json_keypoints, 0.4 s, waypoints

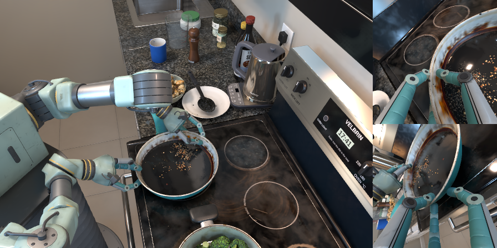R 314 269 53, 48 70 -53, -29 -44 -85, 26, tips 0 -8 147, 30 19 148, -19 9 150. L 430 488 53, 81 12 -58, 22 -97 10, 0, tips 0 11 145, 4 -3 146, -6 -3 146. Camera 761 -149 870, -36 59 -72, 86 51 -1
{"right": {"points": [256.4, 185.3, 116.7, 321.1, 279.4, 73.2, 307.7, 259.0, 33.7], "thumb": [0.0, -7.8, 147.1], "index": [29.5, 19.2, 148.1], "middle": [-18.7, 8.8, 149.6]}, "left": {"points": [332.9, 473.2, 122.1, 431.8, 478.4, 53.6, 427.4, 497.8, 51.6], "thumb": [0.0, 11.2, 144.7], "index": [4.1, -2.6, 146.0], "middle": [-5.8, -3.3, 145.9]}}

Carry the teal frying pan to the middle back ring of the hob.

{"right": {"points": [255.1, 184.1, 128.3, 318.0, 276.0, 80.7, 309.0, 261.9, 52.7], "thumb": [0.0, 5.0, 140.0], "index": [31.4, 9.5, 144.5], "middle": [-15.1, 0.1, 146.8]}, "left": {"points": [332.5, 473.1, 131.4, 434.5, 465.4, 64.3, 423.7, 511.7, 59.6], "thumb": [0.0, -9.9, 131.5], "index": [-24.9, 14.7, 119.6], "middle": [23.6, 13.0, 120.3]}}
